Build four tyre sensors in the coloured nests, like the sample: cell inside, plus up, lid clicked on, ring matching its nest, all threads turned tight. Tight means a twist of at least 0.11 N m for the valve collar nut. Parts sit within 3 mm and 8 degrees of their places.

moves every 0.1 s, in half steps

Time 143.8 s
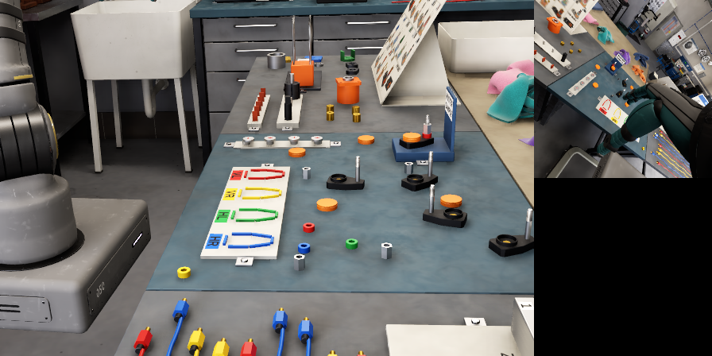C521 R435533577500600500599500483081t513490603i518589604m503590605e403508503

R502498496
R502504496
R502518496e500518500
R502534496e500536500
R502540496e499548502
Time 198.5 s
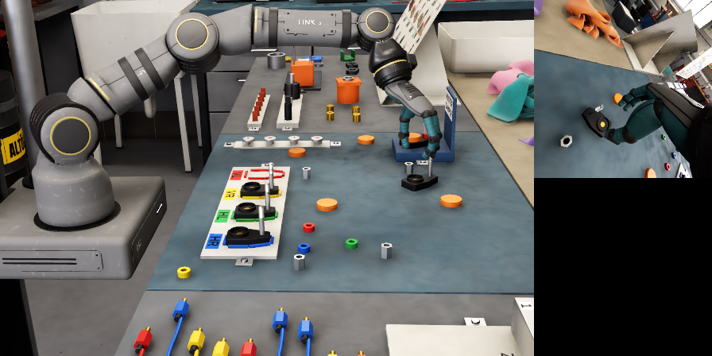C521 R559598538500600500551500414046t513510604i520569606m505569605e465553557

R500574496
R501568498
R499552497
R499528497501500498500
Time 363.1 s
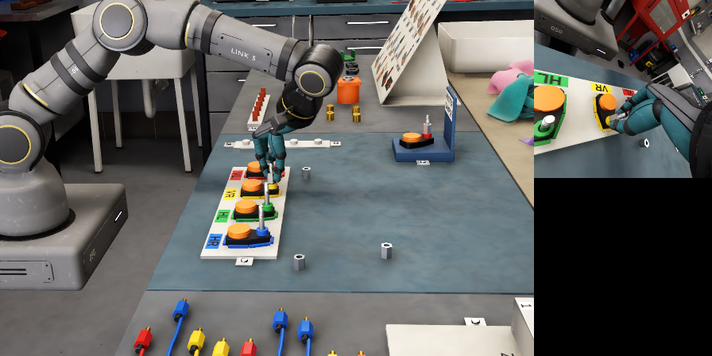C521 R496604532501600500434501575004t513526605i513550606m505536562e442540533

Rt501515495i502488495m500500498
Rt502518494i503484494m500500497
Ri503484494
R500500500502510501500m500500497
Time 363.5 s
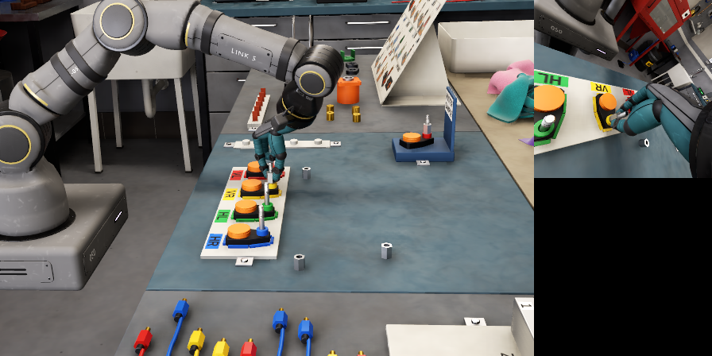C521 R496604532501600500435501576002t513528604i514549606m505536559e442540533

R501502498501528503500
R501504498500556500500m500500497
R501504498500586500500
R501502498500610500500
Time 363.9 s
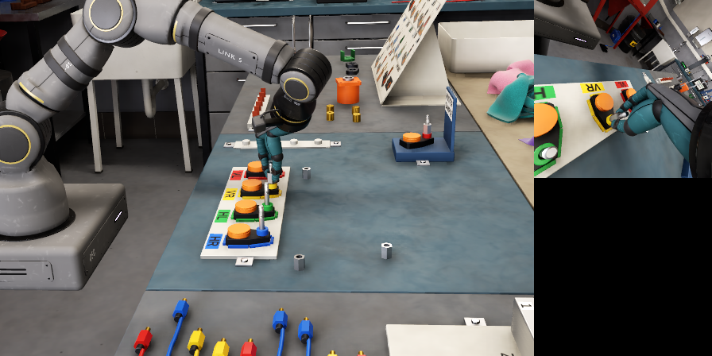C521 R496605532500600500465500594002t512528604i514549605m505537556e439537532

R501502498500624500500m500500498e429440508
R501502498500630500500
R501502498500632500500
R499502497500632500500t504516494m500501498
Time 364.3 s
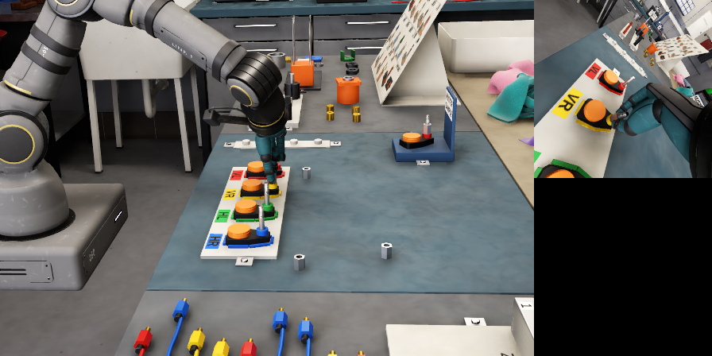C521 R496605532500600499540501592002t511528604i514549605m505537555e425526534

R499502497500632500500
R499502497501628498500
R499502497500618500500
R499502497500604500500
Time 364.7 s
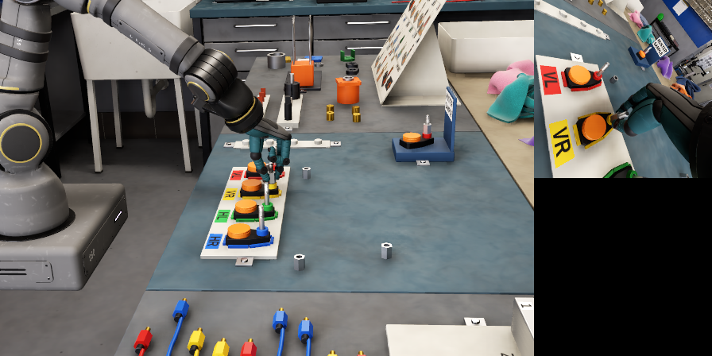C521 R496605531499600500592501540002t512529604i514549606m505538553e409519533

R501502498498586499500
R500500500499568497500
R502500501499554497500t505515495
R502502501500550500500
